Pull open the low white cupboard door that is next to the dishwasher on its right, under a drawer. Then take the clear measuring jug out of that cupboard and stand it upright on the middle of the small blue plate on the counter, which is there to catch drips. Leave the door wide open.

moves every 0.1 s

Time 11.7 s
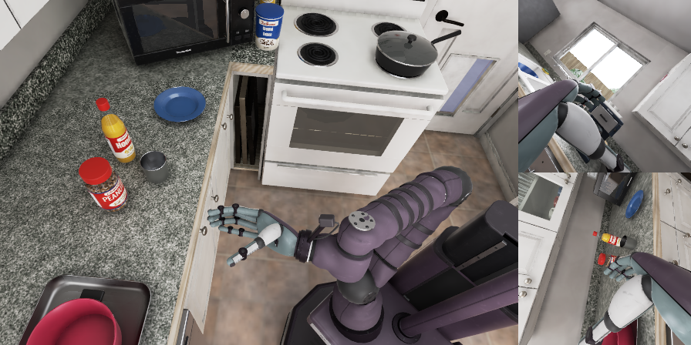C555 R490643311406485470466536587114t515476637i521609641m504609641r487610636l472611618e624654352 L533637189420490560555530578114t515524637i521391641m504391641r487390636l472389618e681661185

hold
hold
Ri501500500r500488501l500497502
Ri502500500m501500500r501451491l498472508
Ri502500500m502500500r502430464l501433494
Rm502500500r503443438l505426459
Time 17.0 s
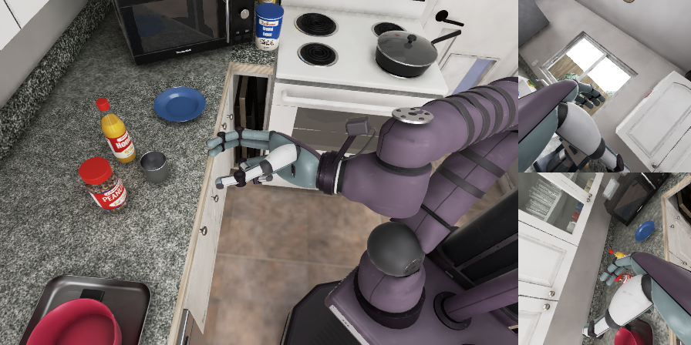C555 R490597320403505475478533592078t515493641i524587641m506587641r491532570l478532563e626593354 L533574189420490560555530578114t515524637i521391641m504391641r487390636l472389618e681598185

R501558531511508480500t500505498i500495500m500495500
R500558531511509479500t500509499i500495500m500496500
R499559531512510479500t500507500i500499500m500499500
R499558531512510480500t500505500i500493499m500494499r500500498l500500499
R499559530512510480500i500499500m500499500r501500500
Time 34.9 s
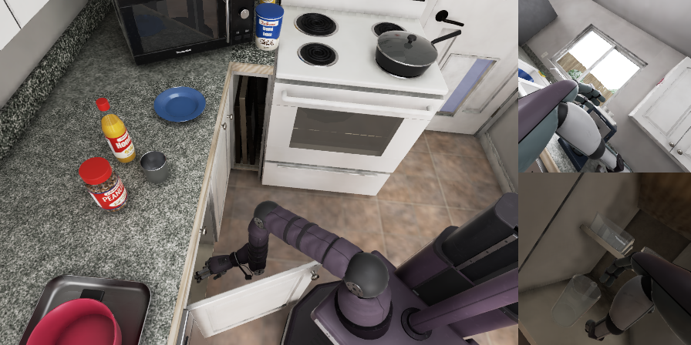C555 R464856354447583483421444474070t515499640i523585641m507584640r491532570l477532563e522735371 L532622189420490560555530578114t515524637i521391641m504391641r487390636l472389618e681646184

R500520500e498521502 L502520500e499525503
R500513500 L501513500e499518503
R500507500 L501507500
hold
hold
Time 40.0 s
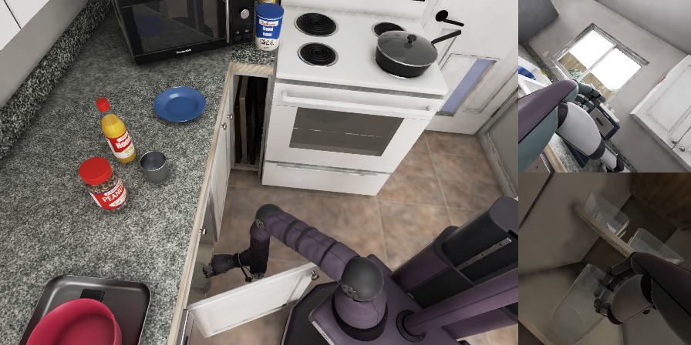C555 R465865361445583491418444486000t516535639i523549640m506549641r491536558l477536552e523742373 L533629189420490560555530578114t515524637i521391641m504391641r487390636l472389618e681653185

hold
R509491503
R520482506500501501500
R532471511500501502500t499516494m500490494
R539464513500502503500
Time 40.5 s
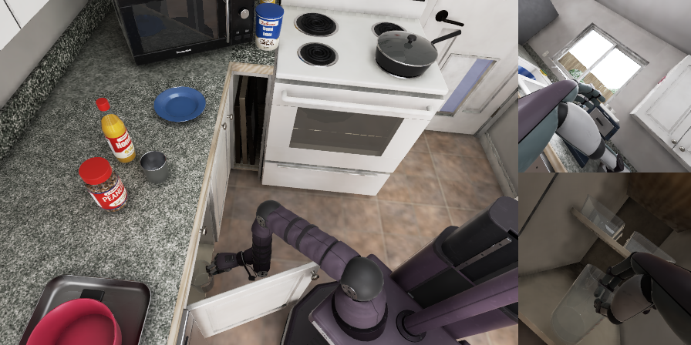C555 R470861362445583491418444487000t515535639i523549640m506549641r491536558l477536552e524738375 L532629189420490560555530578114t515524637i521391641m504391641r487390636l472389618e681653185

R544458517501502503500
R546454519
R547451521501502502500
R547450522500502502500
R546448523500503502500
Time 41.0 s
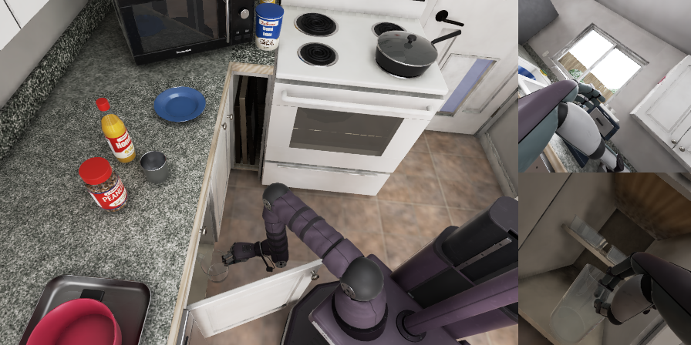C555 R488843369442581494419442488000t515534639i523549640m506549641r491536558l477536552e529722383 L533629189420490560555530578114t515524637i521391641m504391641r487390636l472389618e681653184

R544447524500503502500e521456518 Le500500500
R541446525500503502500e522454516
R539446527500503502500
R537445528500503502500
R534444529500503502500
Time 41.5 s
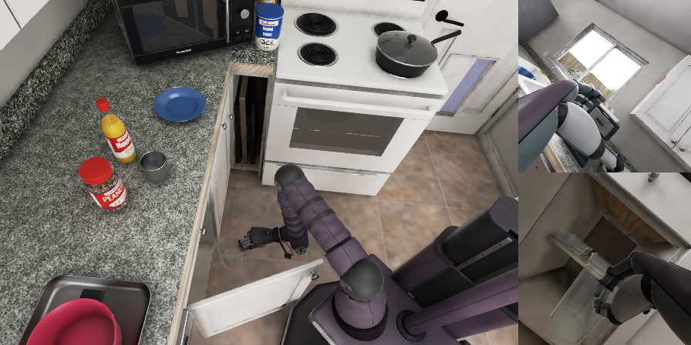C555 R505822379441580497420441491000t515534639i523549640m506549641r491536558l477536552e537704389 L533629189420490560555530578114t515524637i521391641m504391641r487390636l472389618e681653184

R531442530500503502500
R529441531500503501500
R526441532500504501500
R523440532500505501500
R520439533500505501500
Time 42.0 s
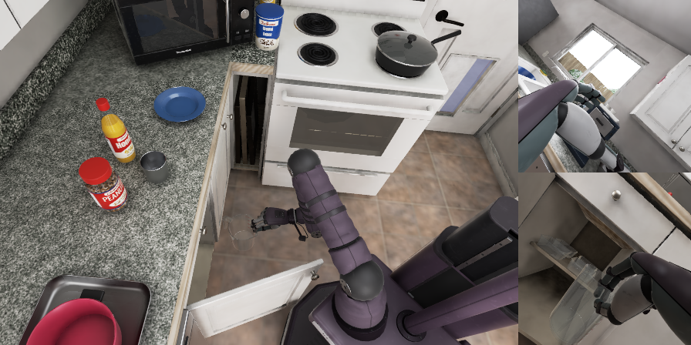C555 R517799391440580501420440495000t515534639i523549640m506549641r491536558l477536552e545683387 L533629189420490560555530578114t515524637i521391641m504391641r487390636l472389618e681653184

R518438534500506501500
R515438534500506501500
R512437533500507501500
R510437532500507501500
R508436531500508501500
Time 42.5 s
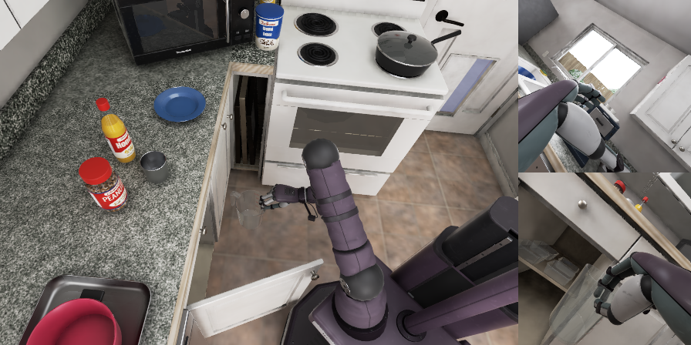C555 R523774404440580506420440502000t515534639i523549640m506549641r491536558l477536552e551662378 L533629189420490560555530578114t515524637i521391641m504391641r487390636l472389618e681653184

R505435530500509501500
R503434529500511500500t499516495
R500433527500512501500
R498432525500512501500
R495432524501513501500
